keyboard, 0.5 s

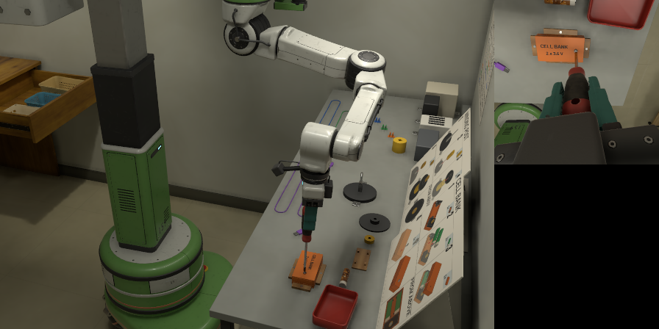R 145 807 1114, -4 100 0, -10 0 -100, 32. Base. Camera 1008, -1 50 87, 100 1 0

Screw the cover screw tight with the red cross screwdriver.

> f8 s2 e27 x10
